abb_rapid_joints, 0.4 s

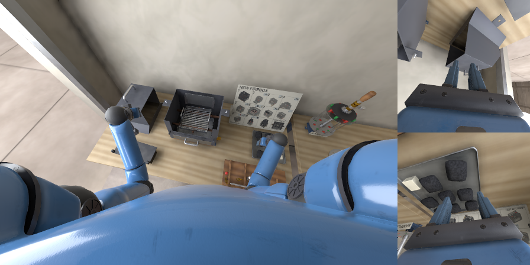R joints 37 -1 98 4 -78 -19, 419 -458 84, 28 -14 -95, 33 94 -4, 61. L joints 13 7 125 2 -91 -2, 555 316 316, 63 11 -77, -17 99 0, 26. Torso joints 718. Base. Camera 95 -4 905, 48 -3 -88, -6 -100 0
T_ROB_R: MoveAbsJ [37.4,-1.5,97.8,3.5,-78.3,-18.6], vmax, fine, tool0;
T_ROB_R: g_MoveTo 60.6;
T_ROB_L: MoveAbsJ [12.8,6.7,124.6,1.9,-91.4,-2.2], vmax, fine, tool0;
T_ROB_L: g_MoveTo 25.6;
Set_torso [717.6];
Set_base [0.0,0.0,0.0];

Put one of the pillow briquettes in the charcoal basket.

T_ROB_R: MoveAbsJ [39.0,-1.9,96.6,1.4,-84.5,-7.9], vmax, fine, tool0;
Set_base [-0.1,0.0,0.0];
